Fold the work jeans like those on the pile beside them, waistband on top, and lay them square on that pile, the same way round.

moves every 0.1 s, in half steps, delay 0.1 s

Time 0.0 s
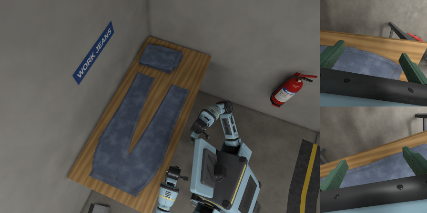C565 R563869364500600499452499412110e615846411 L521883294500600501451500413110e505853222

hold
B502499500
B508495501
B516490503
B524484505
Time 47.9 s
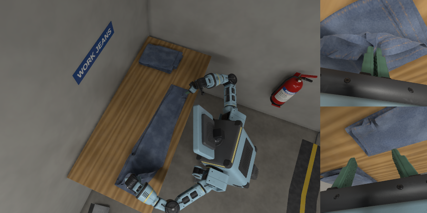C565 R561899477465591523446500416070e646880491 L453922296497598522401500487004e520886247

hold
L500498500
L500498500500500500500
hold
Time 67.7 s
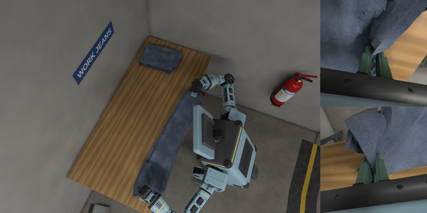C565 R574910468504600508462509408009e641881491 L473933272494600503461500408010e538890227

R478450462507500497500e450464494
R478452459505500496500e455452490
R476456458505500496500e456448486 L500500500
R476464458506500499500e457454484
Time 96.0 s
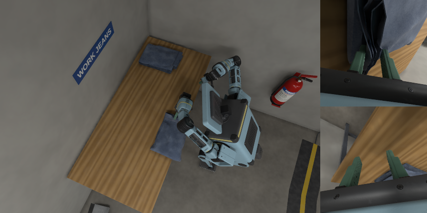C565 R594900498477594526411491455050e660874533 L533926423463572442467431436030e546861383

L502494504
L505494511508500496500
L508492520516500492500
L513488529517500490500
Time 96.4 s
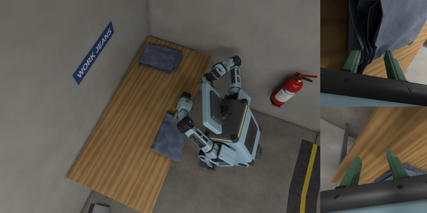C565 R594900498477594526411491455050e660874533 L533925424464575444466434433045e546860382

L517486537517500490500
L516482539517500490500
L515480533517500490500
L511478523517500493500
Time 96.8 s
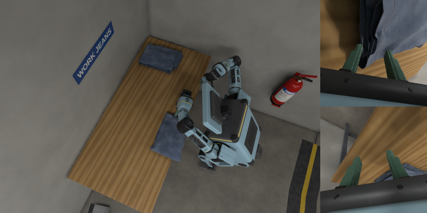C565 R594900498477594526411491455050e660874533 L537922431469584455462446425045e546860382

L506474512517502493500
L506468505519504491500e491476469
L508466499519506491500
L512460494517506493500
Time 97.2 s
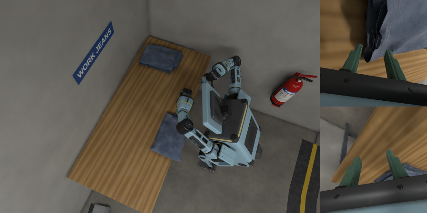C565 R594900498477594526411491455050e660874533 L538916435474591467458458419045e544857377

L513456489516506492500
L512452484516506492500
L510452483516506495500
L507470487
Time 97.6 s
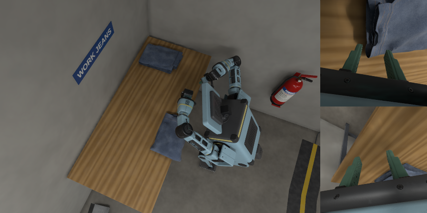C565 R594900498477594526411491455050e660874533 L541907433478595480452471417045e542852368

L504490495502500497500
hold
L499500502500500500500
B499500501
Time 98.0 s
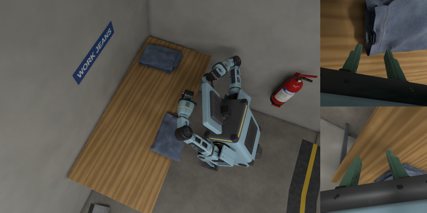C565 R594900498477594526411491455050e660874533 L542903431479597485450476416045e541850364

B492500505
B479500512
B465500521
B452499528
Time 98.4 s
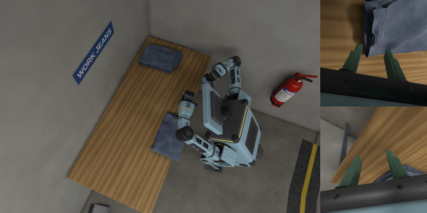C565 R594901496477594526412492453050e661874532 L544903428479597484452476416045e545850360

B444499534
B440499536
B441499536
B446499533
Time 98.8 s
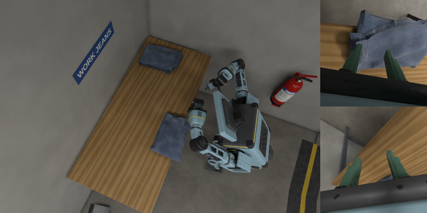C565 R606900481475594524417491445050e668874524 L563903409481597483460476412045e569850342

B454499528
L497502500 B466500521
B480500512
hold
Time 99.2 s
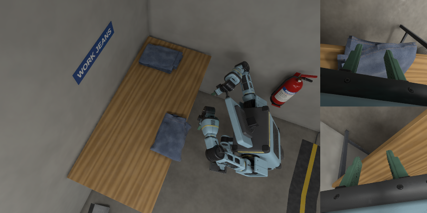C565 R618900470472594522422491438050e675874517 L581902394482596481468476408045e592850328

hold
hold
hold
hold
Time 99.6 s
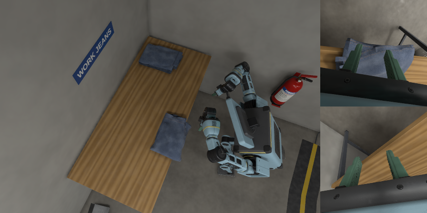C565 R618900469472594521422491437050e675874517 L581903393482597481468476408045e594850327

hold
hold
L497504488496504505504
L493508475491510509508
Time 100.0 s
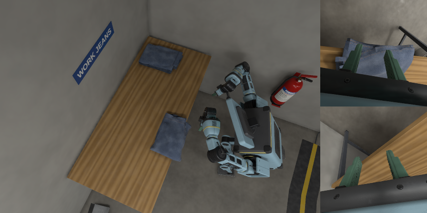C565 R618900469472594521422491437050e676874517 L581903393482597481468476408045e594850327

L491510469489512512500
L489510467488512513505
L489512465487514515500
L488514462487516515506
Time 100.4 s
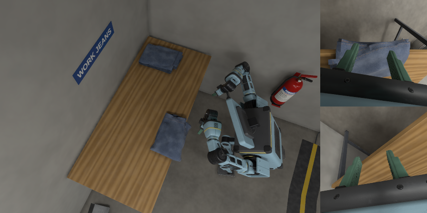C565 R618900469472594521422491437050e676874517 L580905387473593475464466413058e594849324

L488516462485516517500
L488516462484516515506
L487518461483518517500e505490486
L485520462483518520506e505490489
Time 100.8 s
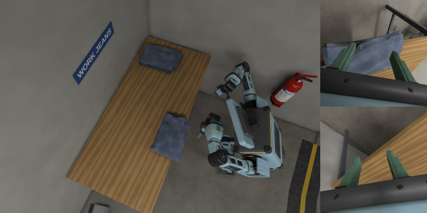C565 R618900469472594521422491437050e676874517 L577908378459586470459453422070e594848320

L485522462483518520500e503494490
L483522463482520519507e500498490
L483524463482520519500e500498493
L483526465482520519506
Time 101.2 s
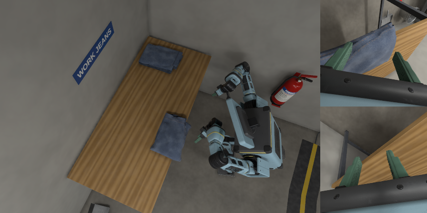C565 R618900469472594521422491437050e676874517 L574913370442574466456437436083e595847317

L482526467480520520500
L481528469480520520504
L480530473482520522500
L479530475482520522504
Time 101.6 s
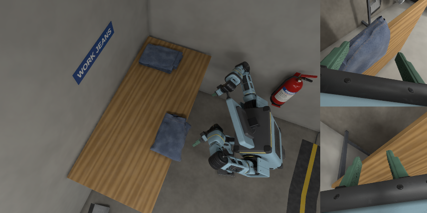C565 R618900469472594521422491437050e676874517 L570919363427559466459422453093e594847317

L480530476482520519500
L482532477482520519503
L484534478483520520500
L484534481483518520503e492522529
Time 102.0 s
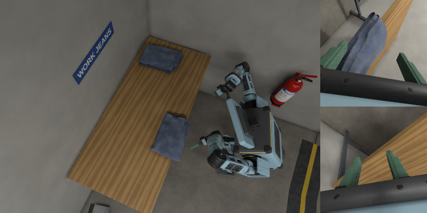C565 R618900469472594521422491437050e676874517 L565925357415543470465411471100e593850320

L487532483484518518500e495520534
L488532486484518515503
L488532486484516515500
L487532488487516515500
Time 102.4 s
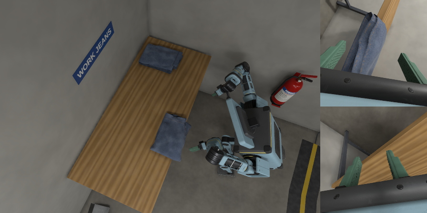C565 R618900469472594521422491437050e676874517 L562933354406527478475404486106e591855327

L487532491487514515500e475558494
L489530492488514513504e465582460
L490530490489512512500e465578445
Re498498499 L489524495490510510500e476566451
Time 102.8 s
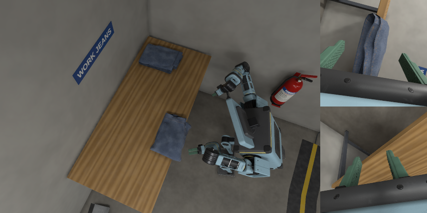C565 R618900469472594521422491437050e676874517 L559939351402515487485401499110e586868326

L494514498495506506500e488540472
Le495512486
L500500500500502500500
hold
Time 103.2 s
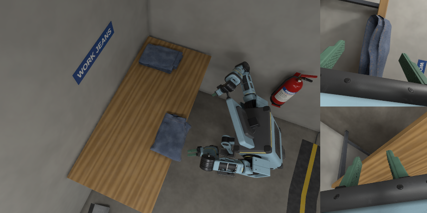C565 R618900469472594521422491438050e676874517 L558943350401510491490401504110e583877319

hold
R500502497
R497504493497500500500
R494508488493498500500
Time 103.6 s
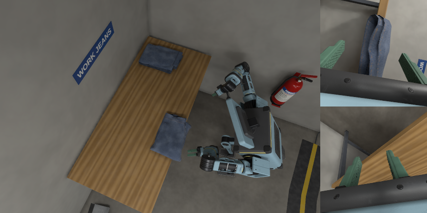C565 R618900469472594521422491437050e675874517 L558943350401510491490401504110e583877318

R490512480490498500500
R488516472487498501500
R487520463483498500500
R484524457480498500500
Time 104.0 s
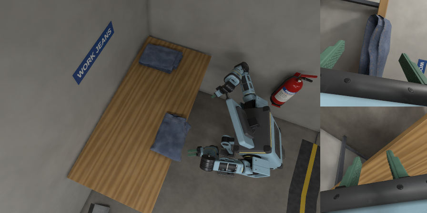C565 R617903464472595514423487437050e674875517 L558943350401510491490401504110e583877318

R482526450477500498500e484500498
R482528443472500497500e485498497
R482530435470500498500
R486530428465500497500
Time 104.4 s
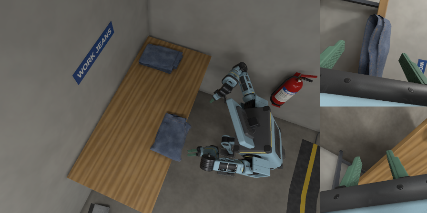C565 R613908454474596498423478440050e670875516 L558943350401510491490401504110e583877319

R486528421462502495500
R487526416459504492500
R490524411455506490500
R492520408452508488500e475518494
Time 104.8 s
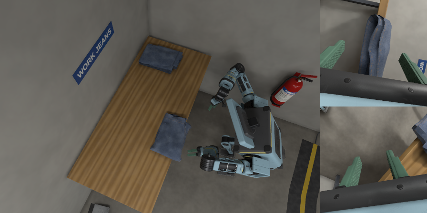C565 R611914437478594472421466449050e665878515 L558943350401510491490401504110e583877319

R492514405449510485500e476518495
R492508405447514484500e476524492
R494504406447516481500e473528493
R494498409445516477500e473534493
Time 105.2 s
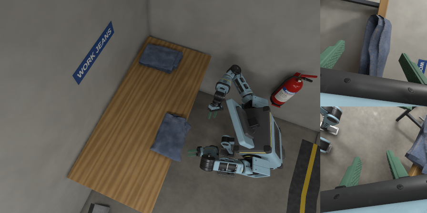C565 R609918417485580442413461470050e659883514 L558943350401510491490401504110e583877319

R492492415443518473500e474536491
R489486420444522472500
R486482428443524469500
R482480435443526466500
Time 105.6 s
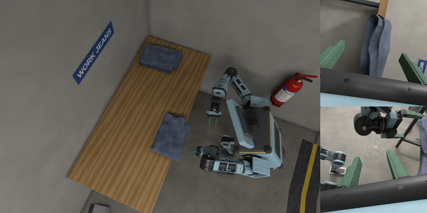C565 R608916398488554416404473496050e652890511 L558943350401510491490401504110e583877319

R475480445444528465500
R471482454444528462500
R469484465445528460500
R463490476447530461500
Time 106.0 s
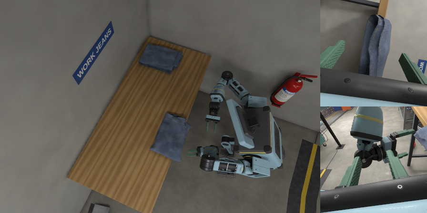C565 R603912386481520404402505521050e647899508 L558943350401510491490401504110e583877319

R461496486449532461500
R459502495450532459500
R459508502452530460500
R459516510455530463500e496554482
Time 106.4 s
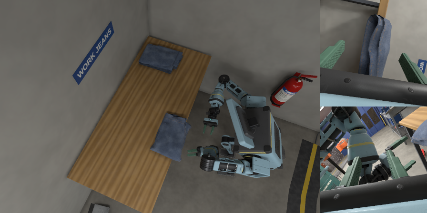C565 R595910382461493408416544533050e644909505 L558943350401510491490401504110e583877319

R461524516458532462500e496544482
R465530521461532462500e497542480
R468538524463532463500e501544481
R474542526465530467500e501542481
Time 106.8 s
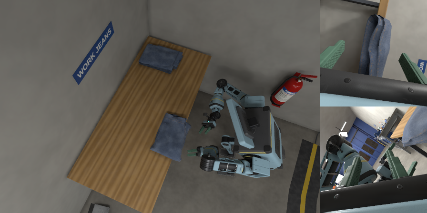C565 R586915386437482424442576530050e644919501 L558943350401510491490401504110e583877319

R480544528468530469500e503540482
R484548528471528472500e503538482
R488548526474526474500e506534482
R491546526478526476500e506532482
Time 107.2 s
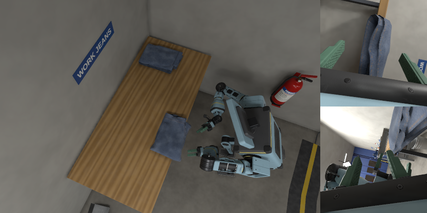C565 R581925391418484444468593519050e644928497 L558943350401510491490401504110e583877319

R496544526479524478500e506528485
R501544523482522480500e505526489
R503538520486518482500e507524487
R503532517489516485500e505520489
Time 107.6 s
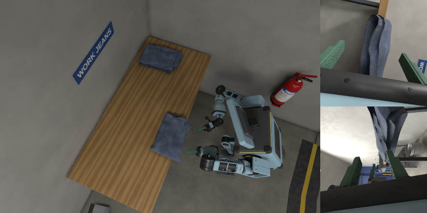C565 R580935397408492462488599508050e646934494 L558943350401510491490401504110e583877319

R504528515489514487500e504516491
R503522512491512491500e503512492
R503516510495508494500
R502510504496504495500
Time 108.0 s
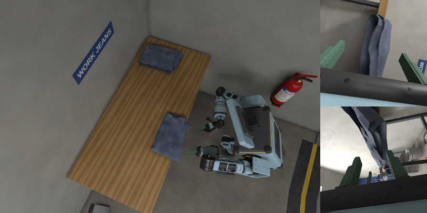C565 R581941400404498472498600501050e647938492 L558943350401510491490401504110e583877319

hold
R500502500
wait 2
R500500500500500500513
R496500499 L497500500499500502500
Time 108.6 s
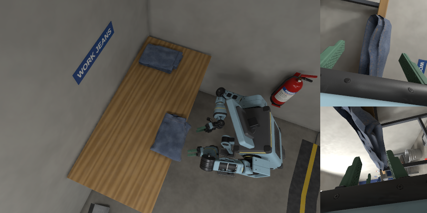C565 R581943401403500474500600500050e647939491 L558943350401510491490401504110e583877319

R491500496500500500529 L494500498
R487500493 L491500499e498502489
R485500494502502501523 L487498498500500503500e498504486
R481500492 L484498498e498502486
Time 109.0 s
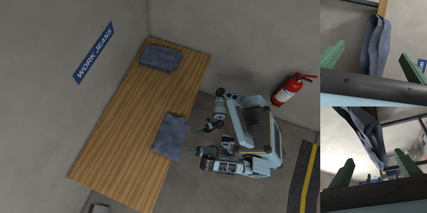C565 R580943400403500474500600500080e646939490 L557943350401509491490401504110e583877318

R477500491500500500516 L482498497e499498487
R473500490 L480498498e501502486
R471498489 L477498498500500503500e499502484
R467500488 L472500497e499502484
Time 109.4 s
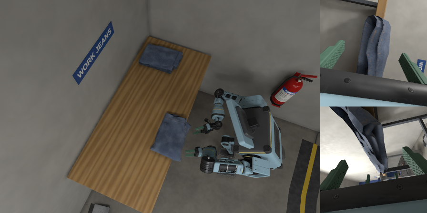C565 R575943398403500474500600500110e643939488 L553942350401508491492400504110e583877315

R462502487 L470502498e499500484
R458500487e474494481 L467498498502500501500e499506474
R456500486 L465498497e499514467
R455496484 L464498496502500504500e499520464
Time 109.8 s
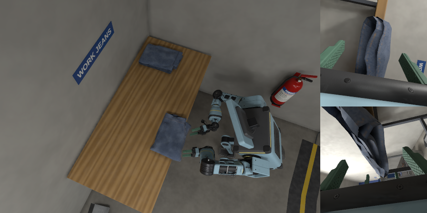C565 R567943395403500474500600500110e638939484 L546942349401507491493400504110e583878311

R455504487 L464502496e499524467
R455500487 L464500499e500520466
R458500490 L467500498e501522464
R461498489 L470500498500500503500e501522471
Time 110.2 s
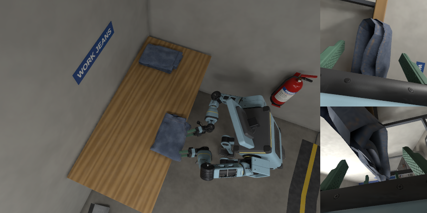C565 R557943392403500474500600500110e633937479 L538942348401505491495400503110e583882303

R465500490 L472500497e502522474
R479500495 L483500500e501514481
R494500498
hold
